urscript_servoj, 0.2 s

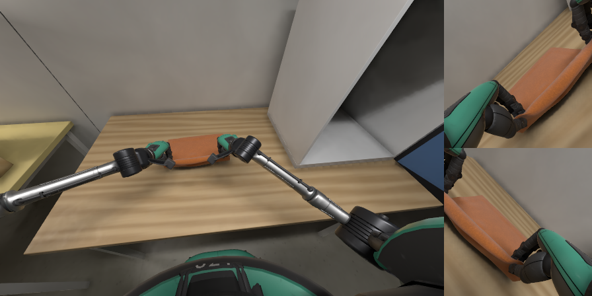R joints 24 28 -43 109 10 -61 34, 500 -53 883, 19 7 -98, 93 30 20, 3, tips 17 36 126, 22 53 126, 4 54 125, -12 48 122, -28 49 109. L joints 53 61 -79 115 18 -47 66, 490 171 880, 19 -4 -98, -96 21 -19, 2, tips 15 -33 125, 21 -49 125, 5 -50 127, -13 -47 122, -27 -49 109. Torso joints 320. Base. Head -6 46. Camera 102 -8 1374, 66 -7 -75, -10 -100 1
servoj([0.4181, 0.4912, -0.7520, 1.9020, 0.1792, -1.0701, 0.5958]) # right
rq_move(248) # right
set_thumb([0.017, 0.036, 0.126]) # right
set_index([0.022, 0.053, 0.126]) # right
set_middle([0.004, 0.054, 0.125]) # right
set_ring([-0.012, 0.048, 0.122]) # right
set_little([-0.028, 0.049, 0.109]) # right
servoj([0.9268, 1.0634, -1.3728, 2.0133, 0.3183, -0.8250, 1.1488]) # left
rq_move(250) # left
set_thumb([0.015, -0.033, 0.125]) # left
set_index([0.021, -0.049, 0.125]) # left
set_middle([0.005, -0.050, 0.127]) # left
set_ring([-0.013, -0.047, 0.122]) # left
set_little([-0.027, -0.049, 0.109]) # left
set_torso([0.320])
set_base([0.000, 0.000, 0.0000])
set_head([-0.0996, 0.7978])

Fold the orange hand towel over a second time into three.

servoj([0.5068, 0.4532, -0.7324, 1.7938, 0.2274, -1.0054, 0.5422]) # right
rq_move(255) # right
set_thumb([0.019, 0.069, 0.110]) # right
set_index([0.019, 0.036, 0.119]) # right
set_middle([0.005, 0.047, 0.122]) # right
set_ring([-0.012, 0.047, 0.122]) # right
servoj([0.9808, 1.0243, -1.3528, 1.9109, 0.3711, -0.7581, 1.0890]) # left
rq_move(255) # left
set_thumb([0.019, -0.065, 0.111]) # left
set_index([0.019, -0.032, 0.117]) # left
set_middle([0.005, -0.039, 0.121]) # left
set_base([0.000, 0.000, -0.0001])
